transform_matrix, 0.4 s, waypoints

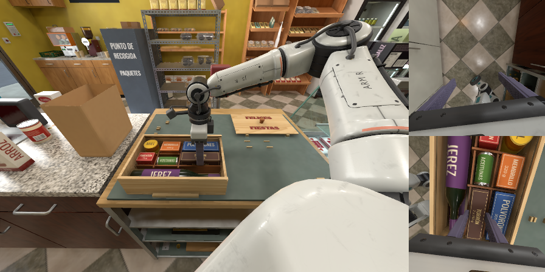R 428 -280 84, 0 0 -100, 76 -65 0, 48. L 217 466 94, 0 0 -100, 87 -50 0, 128. Base. Head -40 38. Camera 136 -55 473, 60 -51 -62, -64 -77 0
right matrix: 0.648 0.761 0.002 0.428 0.761 -0.648 0.000 -0.280 0.001 0.002 -1.000 0.084; gripper: 0.048
left matrix: 0.498 0.867 0.000 0.217 0.867 -0.498 -0.003 0.466 -0.002 0.001 -1.000 0.094; gripper: 0.128
base: 0.000 0.000 0.000
head: -0.697 0.664

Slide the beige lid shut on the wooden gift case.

right matrix: 0.648 0.762 0.001 0.427 0.762 -0.648 -0.001 -0.280 0.000 0.001 -1.000 0.123
